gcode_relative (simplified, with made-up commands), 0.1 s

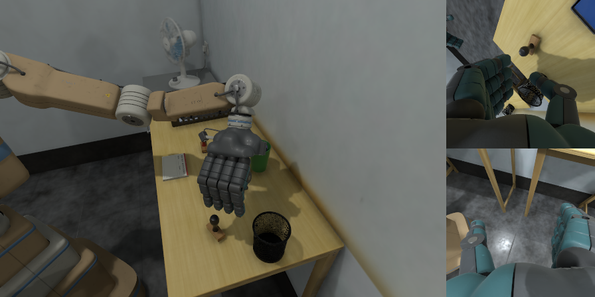R 613 -326 -18, 38 65 -66, 88 -48 3, 156, tips 0 -96 181, 43 93 184, 14 93 184, -14 93 184, -43 93 184. L 685 341 136, 13 -55 -82, 10 83 -55, 38, tips 0 34 180, 43 -30 184, 14 -30 184, -14 -30 184, -43 -30 184. Camera 872 -4 614, -39 67 -63, 88 48 -4

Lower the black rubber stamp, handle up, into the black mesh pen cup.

T2 G91 G1 X-6.7 Y-0.5 Z-6.4 A0.0 B0.0 C0.0 S37.8
